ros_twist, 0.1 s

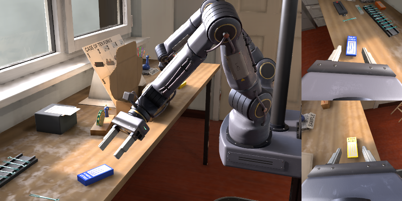R 488 -364 76, -6 -76 -64, -100 8 0, 66. L 421 522 70, 37 73 -58, 89 -45 0, 66. Base. Camera -42 1397 553, 34 -89 -32, -94 -35 -1

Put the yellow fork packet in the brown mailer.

right_twist: {linear: {x: -0.009, y: -0.107, z: -0.082}, angular: {x: 0.00, y: 0.00, z: 0.00}}
right_gripper: {position: 0.066}
left_twist: {linear: {x: 0.000, y: 0.000, z: 0.000}, angular: {x: 0.00, y: 0.00, z: 0.00}}
left_gripper: {position: 0.066}
cmd_vel: {linear: {x: 0.000, y: 0.000}, angular: {z: 0.00}}
